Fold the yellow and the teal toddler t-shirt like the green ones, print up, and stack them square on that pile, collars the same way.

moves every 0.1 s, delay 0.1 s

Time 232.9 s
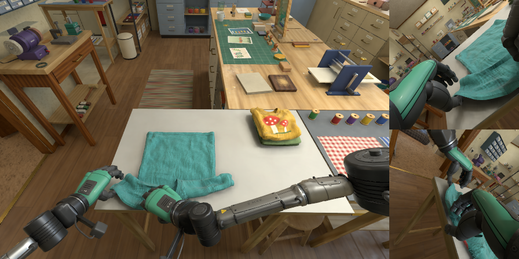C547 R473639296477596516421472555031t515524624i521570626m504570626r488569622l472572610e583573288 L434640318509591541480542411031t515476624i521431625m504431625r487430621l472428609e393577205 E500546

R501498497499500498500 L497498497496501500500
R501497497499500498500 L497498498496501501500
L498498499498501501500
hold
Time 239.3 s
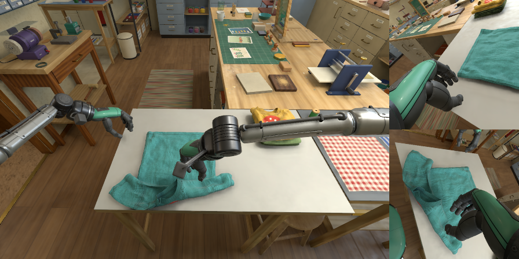C547 R502617316511599487436517575031t515524624i521569626m504570625r488570622l472572610e595543294 L433629369524597493427513433030t515476624i521431625m504431625r487430621l472428609e399571275 E500546

L536482515509522508500e523488527
L530483513508519507500e520487523
L523485510506515506500
L517488508505511505500
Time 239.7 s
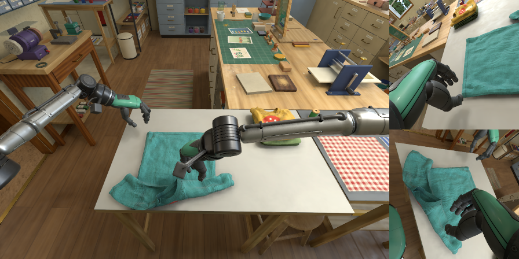C547 R502617316511599487436517575031t515524624i521569626m504570625r488570622l472572610e594543294 L446623375512599499410511459030t515476624i521431625m504431625r487430621l472428609e409566286 E500546

L512491505504508503500
L507495503502505502500
hold
hold
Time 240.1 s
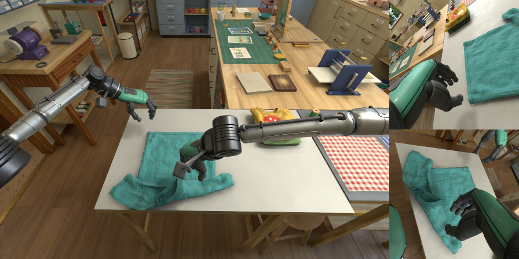C547 R502617316511599487436517575031t515524624i521569626m504570625r488570622l472572610e595543294 L451620377508600503405508469030t515476624i521431625m504431625r487430621l472428609e413563290 E500546

hold
R502498506500498501500t500497500i500503500m500503500r500504500l500503500
R505496514501496502500i500504500m500504500l500504500
R509494523502493503500
R511493528503491503500
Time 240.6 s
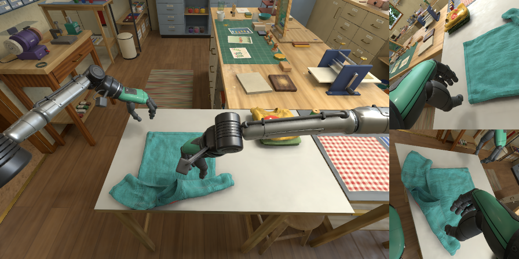C547 R503616319510599488434516573035t515522624i521572626m504572625r488572622l472574610e596543293 L451620377508600503405508469030t515476624i521431625m504431625r487430621l472428609e414563290 E500546

R512493534504489504500t500499500
R513494538504487504500
R513496540504487504500
R512497540504487504500e499497501
